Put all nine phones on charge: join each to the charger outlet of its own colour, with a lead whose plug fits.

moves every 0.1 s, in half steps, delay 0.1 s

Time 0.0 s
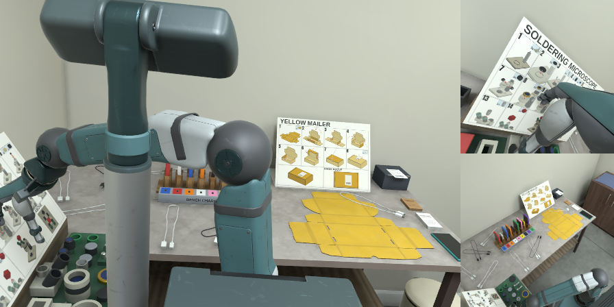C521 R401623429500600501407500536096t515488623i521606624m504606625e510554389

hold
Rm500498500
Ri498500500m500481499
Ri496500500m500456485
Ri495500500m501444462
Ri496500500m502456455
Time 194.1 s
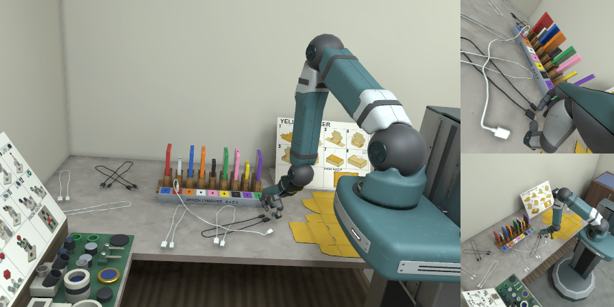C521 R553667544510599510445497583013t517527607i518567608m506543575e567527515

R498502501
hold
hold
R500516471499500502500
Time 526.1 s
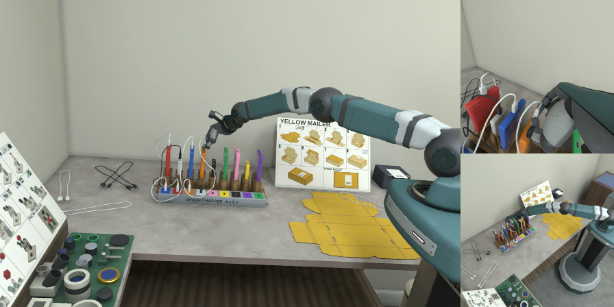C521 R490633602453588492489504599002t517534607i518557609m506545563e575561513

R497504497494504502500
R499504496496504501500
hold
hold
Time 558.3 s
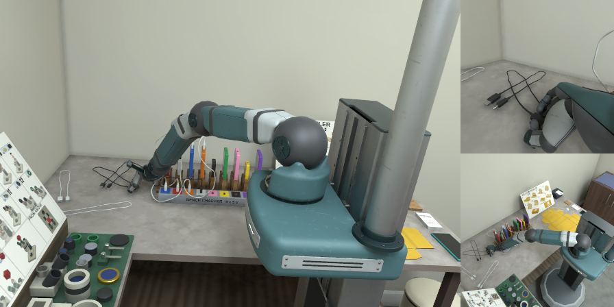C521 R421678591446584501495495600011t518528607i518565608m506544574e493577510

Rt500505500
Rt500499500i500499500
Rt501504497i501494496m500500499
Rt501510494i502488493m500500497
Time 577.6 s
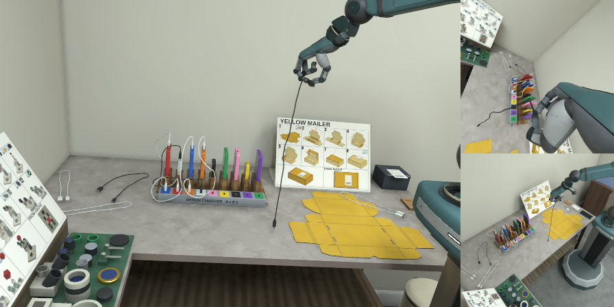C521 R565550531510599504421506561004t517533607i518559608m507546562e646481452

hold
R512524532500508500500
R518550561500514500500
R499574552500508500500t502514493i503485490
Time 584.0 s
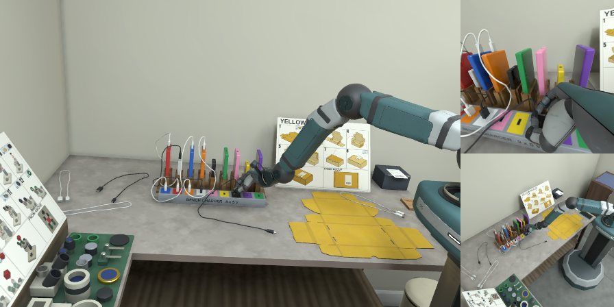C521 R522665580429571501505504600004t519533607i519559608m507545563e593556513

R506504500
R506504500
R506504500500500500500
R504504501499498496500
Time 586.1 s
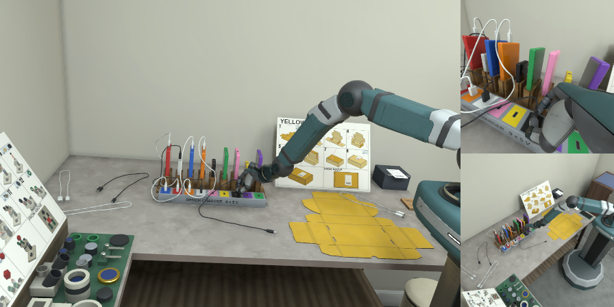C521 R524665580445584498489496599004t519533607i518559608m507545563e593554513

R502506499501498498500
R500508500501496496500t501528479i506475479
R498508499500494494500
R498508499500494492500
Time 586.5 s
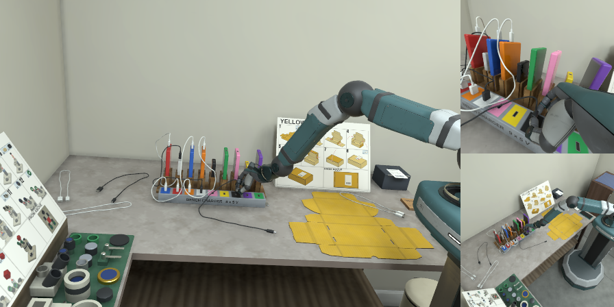C521 R524666580447585497487495599004t519533607i518559608m507545563e593554513

R500510500500500500500t502528479
R504512499498508509500
R504514499499504504500
R499514498499498496500
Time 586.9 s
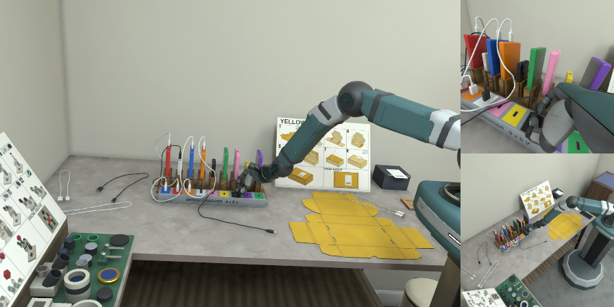C521 R524666580446584498489495599004t519533607i519559608m507545563e593555513

R499514498
R501518498
R501520498500500500500
R501522498
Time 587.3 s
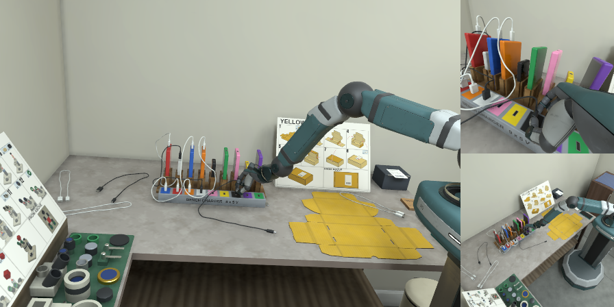C521 R524666580447585497487495599004t519533607i519559608m507545563e593555513

R501524498
R501526498
hold
hold
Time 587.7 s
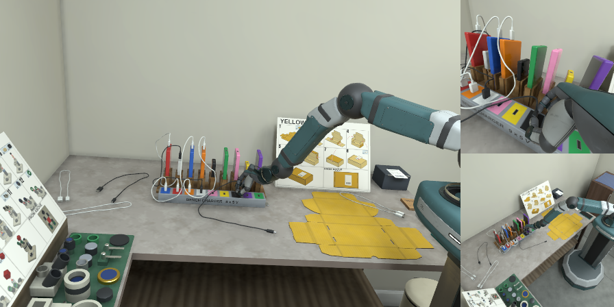C521 R524668580447585498487495599004t519533607i519559608m507545563e593556513

hold
R499506498
R502500499t501522486i504479486
R502500499500500500500t500508496i501492496
Rt500499500i500501500
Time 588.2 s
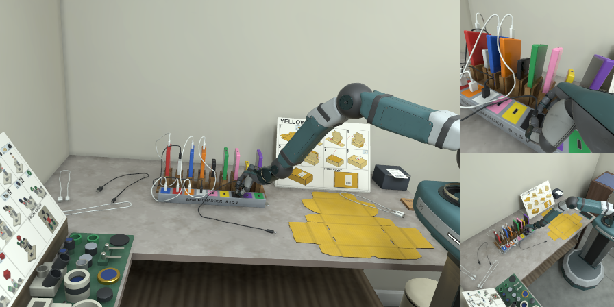C521 R524668580447585497487495599004t519533607i519559608m507545563e593556513

Rt500496501i500503500
Rt500494501i500505500
R500500500t498491499i499510499m500499505
Rt498494498i499508499m500499506
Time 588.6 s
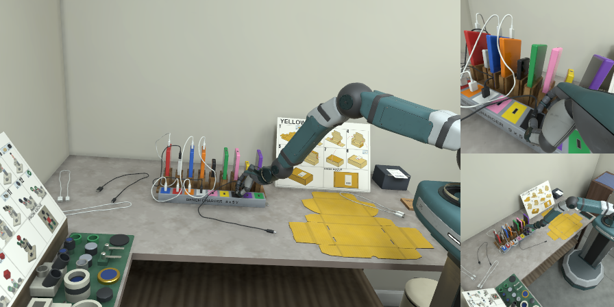C521 R524668580447585497487495599008t519530608i518562608m507545563e593556513

Rt498498499m500500506
R501492502m500500506
R513462500500502500500i499502501m500500506
R527430494
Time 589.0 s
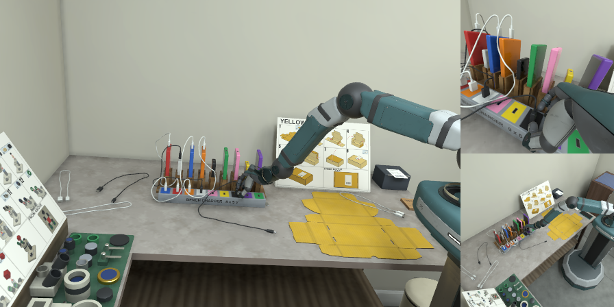C521 R525667580447585497488495599016t517525607i517569607m507544569e593555513

R531418478i500499501
R526420461i500499500
R520424448500498500500
R515430445500496500500
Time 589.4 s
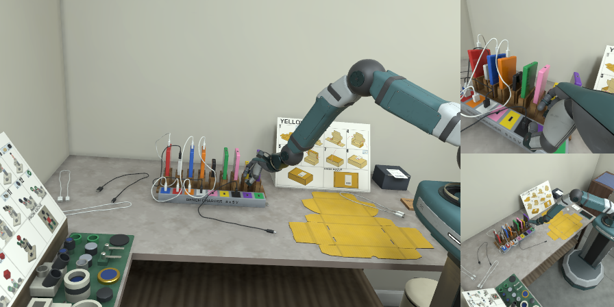C521 R531651575447585498489495599016t517525607i517569608m507544574e597537510

R508456462
hold
hold
hold
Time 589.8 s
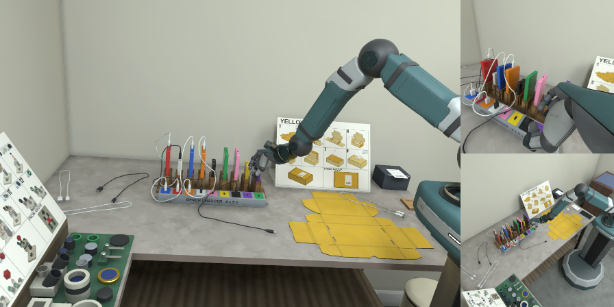C521 R533641568447585497487495599016t517525607i517569608m507544574e599526505

hold
hold
R543506496501502496500t500503499i501497499
R587510491503502491500t501512495i502488495m500500498
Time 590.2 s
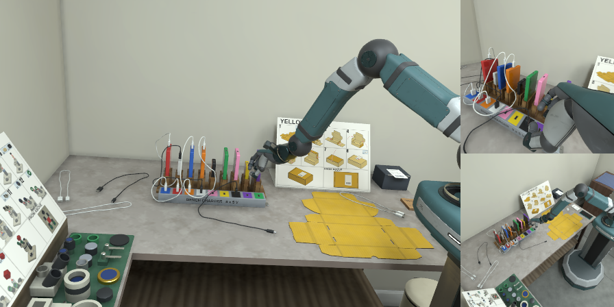C521 R533641568447585497487495599016t517525607i517569608m507544574e599526505

R605510488505502488500t500505498i501495498m499500500
R604510484502502487500t501514494i502487494m500500498
R601514481502504487500t500496502i499505503m500500502
R601514476502504487500t500495503i499505503
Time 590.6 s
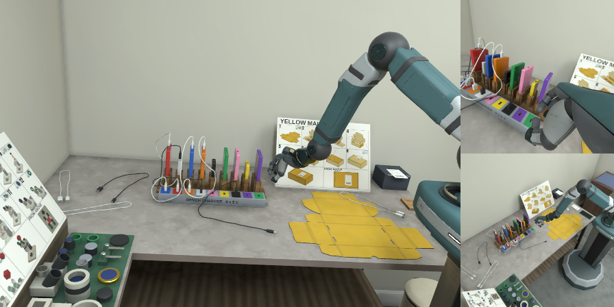C521 R554643565454589500488493599003t518534604i518561605m506544573e606520507

R600512473502504487500m500500502
R599512469500502487500
R598514465500502487500
R597514461500502487500
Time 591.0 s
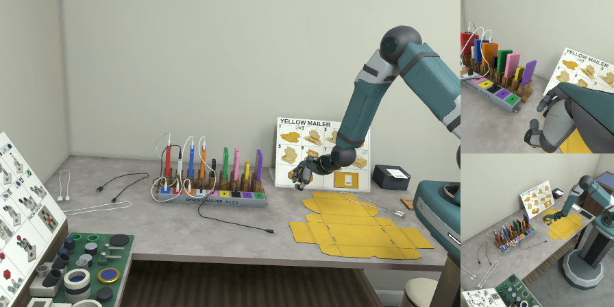C521 R576646559462593503490493599010t518529606i518565607m506544574e614516509

R593514456500502487500
R585512456500502487500
R553508474500502492500
R519504492
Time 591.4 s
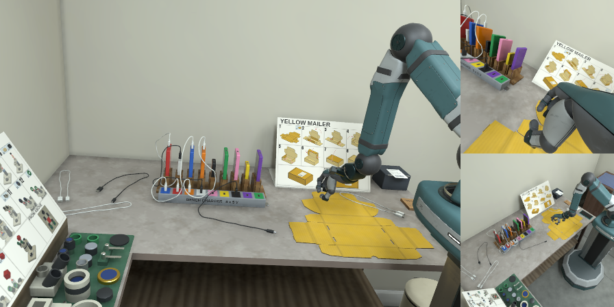C521 R596649549471596504491493599011t518529607i518566608m506544574e621514511

hold
R500500500
B501500500
B508500500
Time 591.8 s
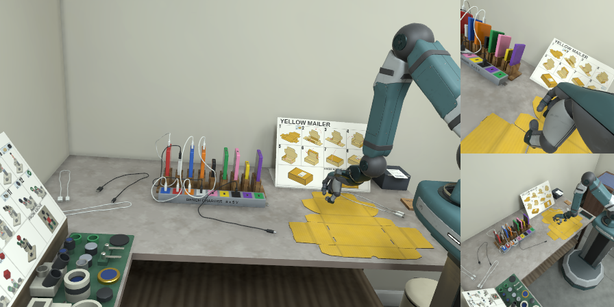C521 R598650548472596504491493599011t518529607i518566608m506544574e622514511

B521500500
B536500500
B548500499
B555500499
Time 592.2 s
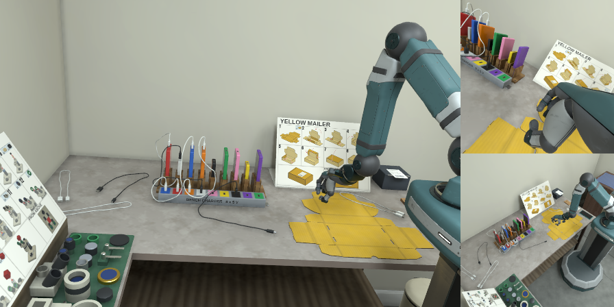C521 R590650547472596504491493599011t518529607i518566608m506544574e613514511

B557500499
B555500499
B550500500
B540500500
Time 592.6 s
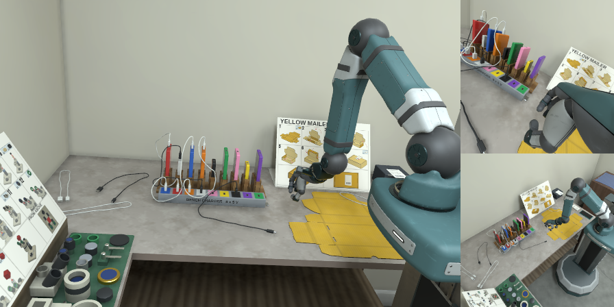C521 R566650546472596504492493599011t518529607i518566608m506544574e589514509

B526500500
B511500500
hold
hold
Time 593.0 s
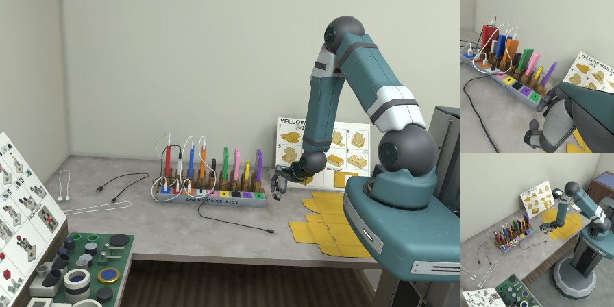C521 R553650545473596504492493599011t518529607i518566608m506544574e576514509

hold
hold
hold
hold
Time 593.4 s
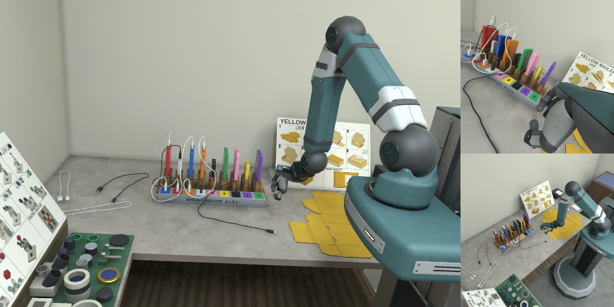C521 R553650545472596504492493599011t518529607i518566608m506544574e577514509

R500530500498508509500
R498558499496518516500
R498560501497518518500
R500546500498514513500
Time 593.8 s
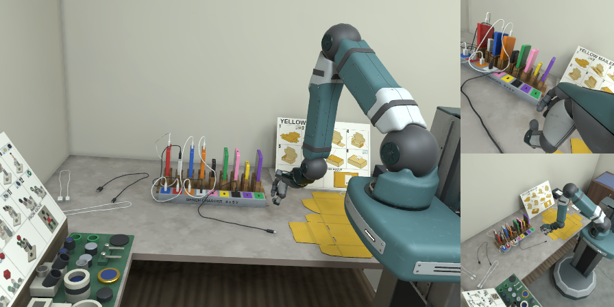C521 R553656545467594505498494600011t518529607i518566608m506544574e575521513

R502526499500508508500
hold
R500500500500500500500
hold
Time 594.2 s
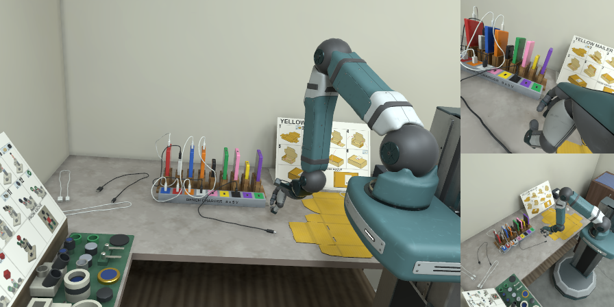C521 R553662545461592507505495600011t518529607i518566608m506544574e573529517

hold
R496526472501492496500t500498500i500502500
R494554443500484492500
R496556443499484490500
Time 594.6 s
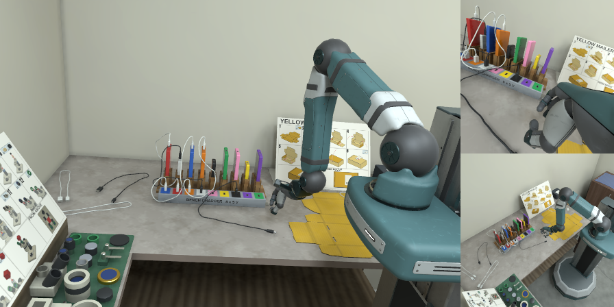C521 R553665543462592506503495600011t518528607i518566608m506544574e572531517

R497544455500486492500
R498536473501492496500
R499530488
R499522496
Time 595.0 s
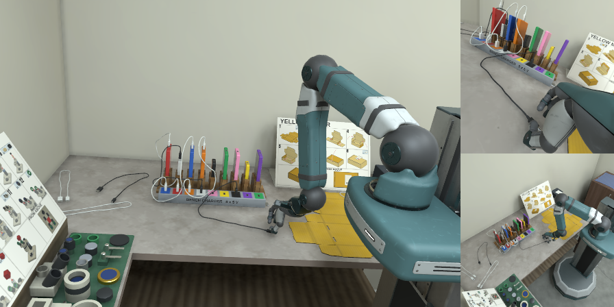C521 R552675533467594502493495600013t518527607i517567608m506544574e567542519

R499514498
R500506500
hold
hold
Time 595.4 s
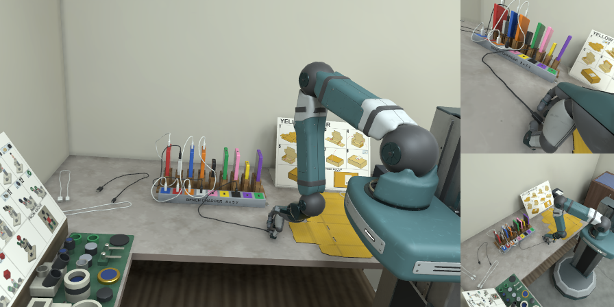C521 R552679533467594502492495600013t518527607i517567608m506544574e566545520

Rt500505500i500495500
hold
hold
Ri501495500
Rt500501500i501495500
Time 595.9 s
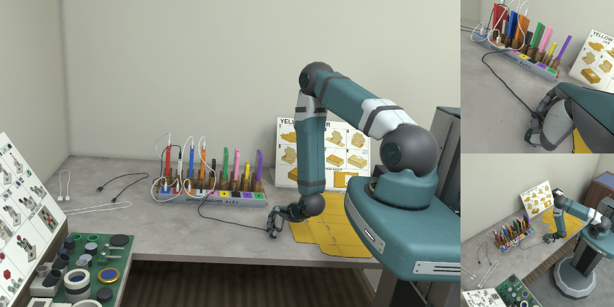C521 R552679533467594502492495600007t518531607i518563608m506544574e566545520

Rt500497500i501495500
Ri500495500
Ri500495500
Ri500495500
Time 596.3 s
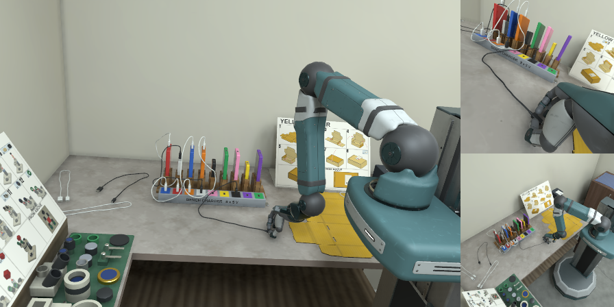C521 R552679533467594502492495600005t518530607i519558608m506544574e566545520

Rt500499500i501495500
Rt500503499i500498499
Rt500509497i501494496m500500498
Rt501515494i502489492m500500497
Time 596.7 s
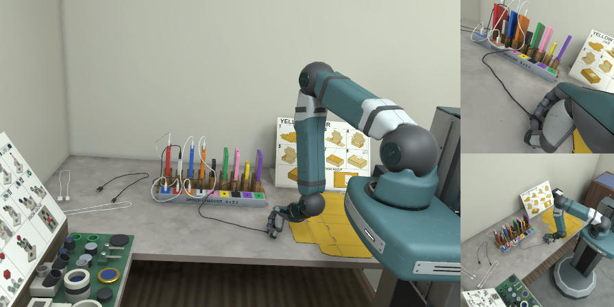C521 R552679533467594502492495600004t518529606i519553608m506544574e566545520

Rt502517492i503486490
Rm500500497
Rt502517490i503483489m500500497
Rm500500497
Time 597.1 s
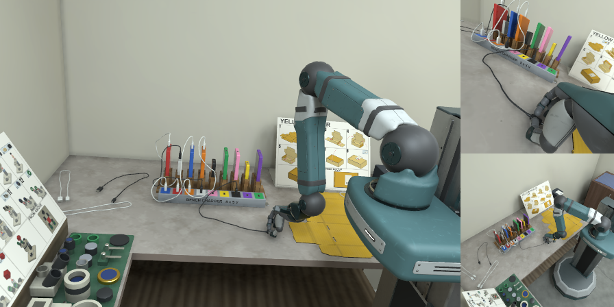C521 R552678533467594502493495600001t518533607i519553608m507544571e566545520

Rm500500497
hold
R498504501500494494500t502514491i503486490m500500497
R498504501502484485500t501512493i502488492m500500497
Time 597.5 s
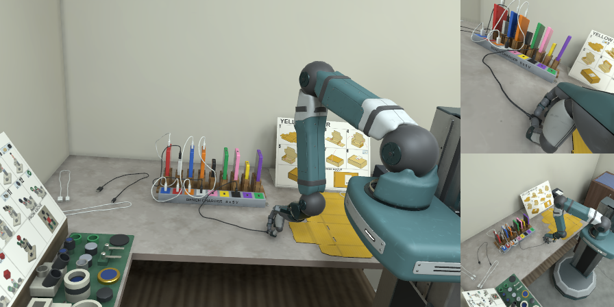C521 R552678533467594502493495600000t518533607i519553608m507544568e566545520

R496504501505476480500t501510494i502489494m500500497
R496504501506472477500t500509494i502490494m500500497
R498504501506472477500t500508495i501491495m500501498
R500504500508472477500
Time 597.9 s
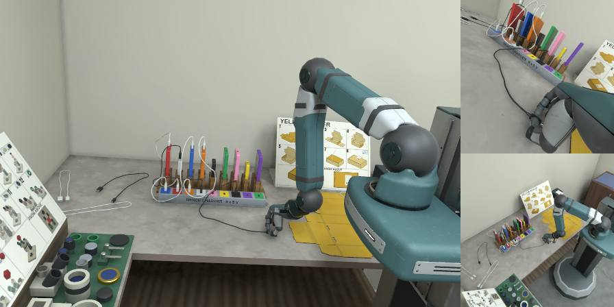C521 R552678533480598500476495597001t518533607i519553608m507544564e566542519

R498504499508470479500t500507495i502492495m500501499
R498504499508470479500
R498502499511470480500t499506496
R498502499511470480500
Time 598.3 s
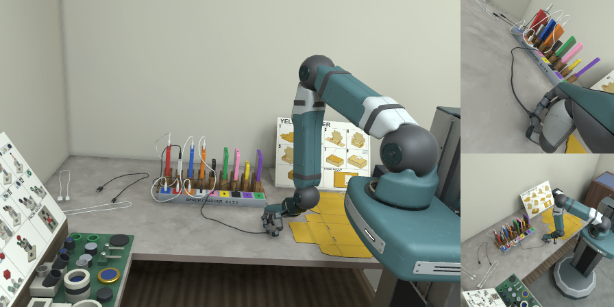C521 R552679533496600503455495589001t519534607i520554609m507545563e565540518

R498504499513470481500i500492496
R498504499513470481500
R499502498516472483500t501505497
R499502498516472483500
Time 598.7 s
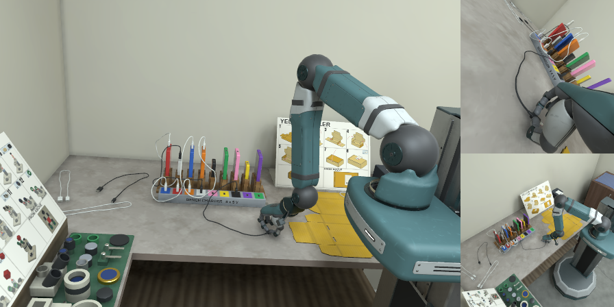C521 R552679533508599513436495577000t517534606i520554609m507545563e563540517

R499504498518472482500
R499504498518472484500
R499502496520472484500
R499502496521472486500
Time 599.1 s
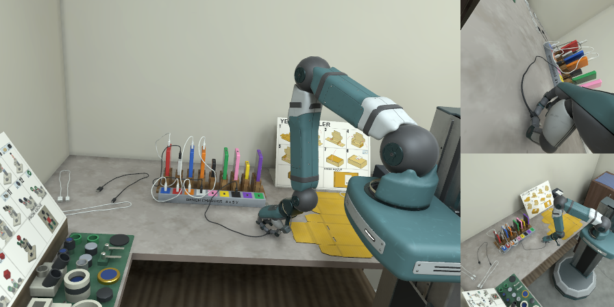C521 R552679533516595528421495561001t518534606i520554609m507545563e562542517

R501504498523474485500
R501504498523476487500
R501504498526476488500
R501504498528476488500
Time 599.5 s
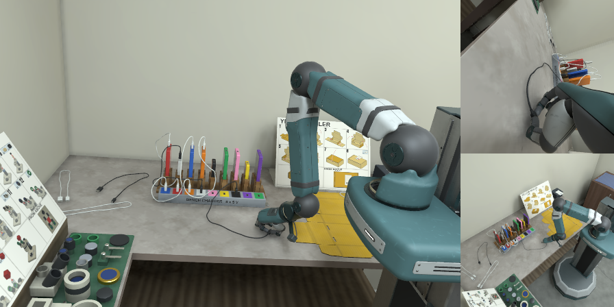C521 R552678533518587546410495544001t518534606i520554609m507545563e560546517

R501504498528478488500
R501504498528480490500
R501506498531480491500
R501506498533482490500
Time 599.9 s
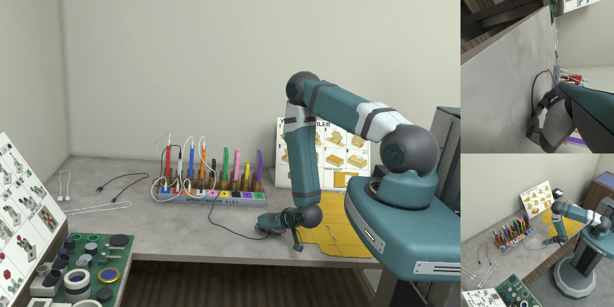C521 R552678534516574566404496528001t518534606i520554609m507545563e557553517

R501504498525486493500
R502504499513494496500
Rt500504498i501492495
hold
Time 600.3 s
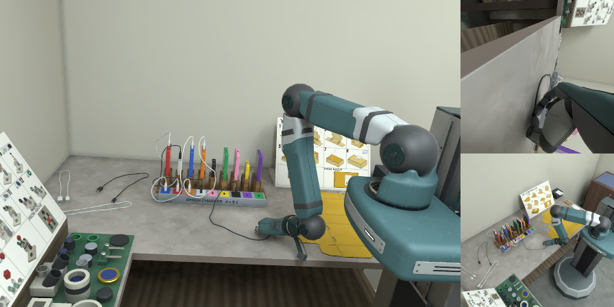C521 R552677534512560579402497518001t518534606i520554609m507545563e556561517

hold
hold
hold
hold
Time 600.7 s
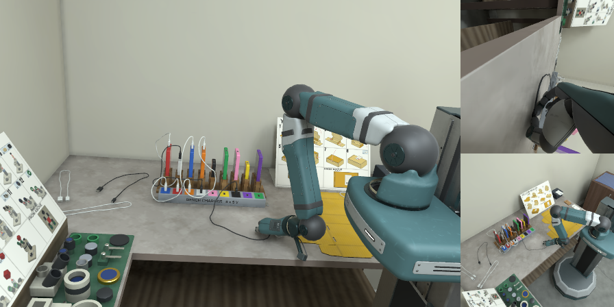C521 R552677534512560579402497518001t518534607i520554609m507545563e556561517

Rt501511494i502485490m500500502
R500502500t502520488i504478483
R500496500498500501500t503525483i505475477m500500501
R500484500494502502500
R501462502488506503500t503523484i506476479m500500498
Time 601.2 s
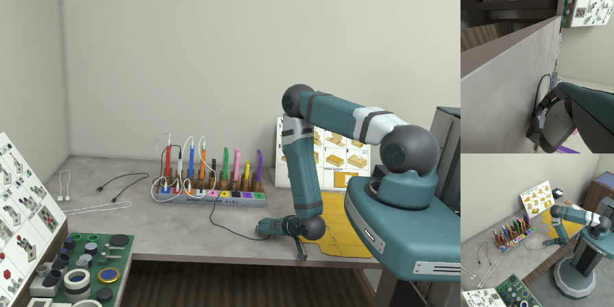C521 R552677534512561579402497518001t518534607i519554609m507545564e556561517

R499446502481510506500t502520488i505479483m500500497
R493454504478514509500t501516491i504482487
R488470508475516514500t500513493i503484489m500501498
R484478511475518516500m500501500
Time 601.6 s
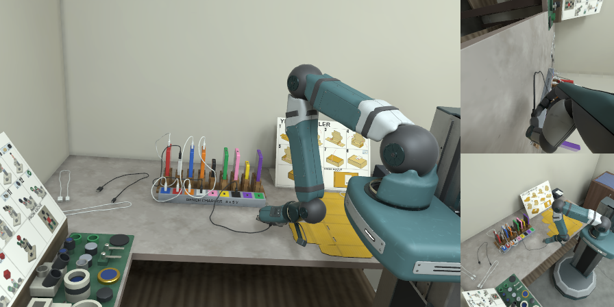C521 R552668534514571569403495525001t519534607i519554609m507545562e558545515

R482478509475520516500
R482478509475520516500
R484480509475520516500
R484480509475520516500
